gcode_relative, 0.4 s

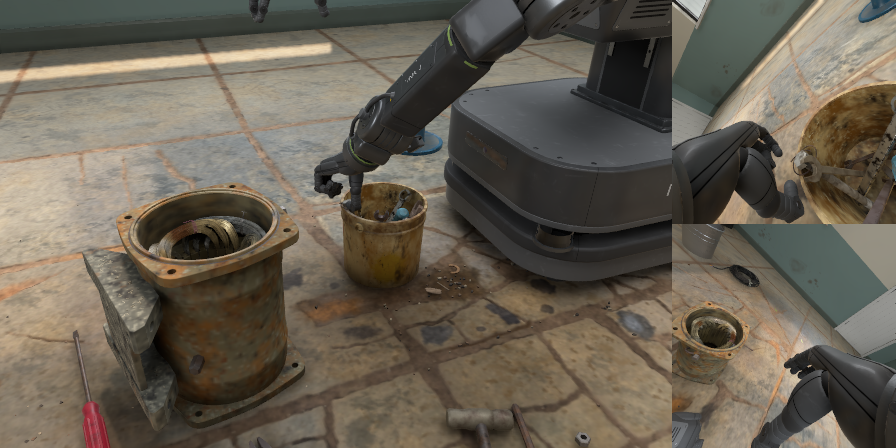R 567 -34 460, 0 0 -100, 100 0 0, 81, tips 13 -10 103, 18 89 104, 3 90 105, -11 90 102, -24 88 86. L 510 14 152, 9 -1 -100, -36 93 -4, 21, tips 13 -16 90, 14 -62 91, 5 -37 62, -9 -34 55, -18 -33 49. Camera 784 814 613, -27 -82 -51, -95 32 -1

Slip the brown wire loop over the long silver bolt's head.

T2 G91 G1 X12.6 Y5.8 Z50.6
